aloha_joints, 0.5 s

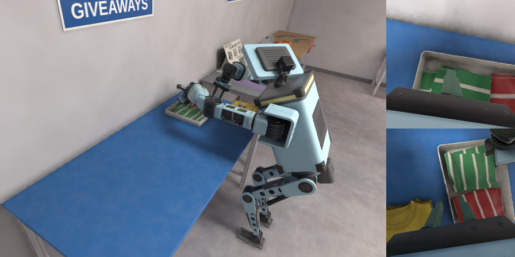R joints 114 33 -68 106 82 -90 -22, 532 -87 948, 21 28 -94, 98 1 22, 39. L joints 119 4 -95 50 63 -60 -128, 762 33 858, 59 -3 -81, -6 -100 0, 0. Torso joints 342. Base. Camera -57 1329 1694, 39 -74 -56, -86 -51 8
[2.073, 0.062, -1.650, 0.879, 1.099, -1.047, -2.230, 0.00, 1.985, 0.579, -1.185, 1.850, 1.437, -1.563, -0.386, 0.35, 0.342, 0.000, 0.000, 0.000]

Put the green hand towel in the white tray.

[2.053, 0.022, -1.642, 0.780, 1.112, -1.016, -2.286, 0.00, 1.984, 0.580, -1.185, 1.850, 1.437, -1.563, -0.386, 0.35, 0.342, 0.000, 0.000, 0.000]
